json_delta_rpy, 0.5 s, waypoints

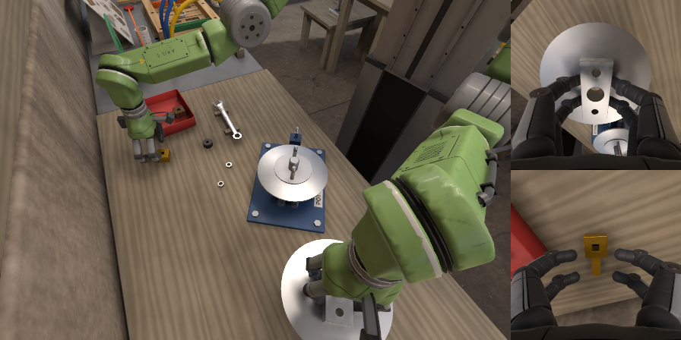R 584 -337 838, 0 0 -100, 52 86 0, 48, tips 19 -32 131, 18 32 131, -18 32 131, -18 -32 131. L 487 254 975, 0 0 -100, 68 -73 0, 35, tips 18 25 146, 18 -26 146, -18 -26 146, -18 25 146. Base. Camera 645 246 1416, -36 -48 -80, -80 60 0

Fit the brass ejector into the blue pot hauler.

{"right": {"position": {"x": -1.4, "y": 0.3, "z": -32.9}, "rotation": {"roll": 0.5, "pitch": 0.0, "yaw": 0.0}, "grip": 0.25, "thumb": {"thumb_x": 0.0, "thumb_y": 7.9, "thumb_z": 0.0}, "index": {"index_x": 0.0, "index_y": -8.9, "index_z": 0.0}, "middle": {"middle_x": 0.0, "middle_y": -9.0, "middle_z": 0.0}, "ring": {"ring_x": 0.0, "ring_y": 8.6, "ring_z": 0.0}}, "left": {"position": {"x": 0.1, "y": -0.1, "z": 2.3}, "grip": 0.16, "thumb": {"thumb_x": -0.1, "thumb_y": -36.2, "thumb_z": -18.0}, "index": {"index_x": 1.0, "index_y": 52.6, "index_z": -35.7}, "middle": {"middle_x": 1.0, "middle_y": 52.0, "middle_z": -34.9}, "ring": {"ring_x": 1.0, "ring_y": -51.0, "ring_z": -34.0}}, "base": {"forward": 0.1, "left": 0.0, "turn_left": 0.0}}
